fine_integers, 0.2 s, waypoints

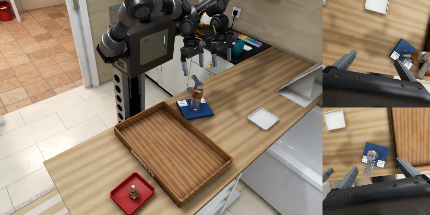R 440 -20 1113, 32 0 -95, -1 -100 0, 110. L 458 216 1072, 36 -4 -93, -11 -99 0, 110. Base. Camera 999 -842 1728, -51 54 -67, 70 71 5
43991,-1971,111293,30994,-122,5099,10983,45786,21612,107240,30573,-1695,5812,10965,0,0,0

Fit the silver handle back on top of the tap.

41430,-3435,112034,31104,5720,5423,10981,45824,21538,107230,30586,-1793,5796,10965,53,-1,0
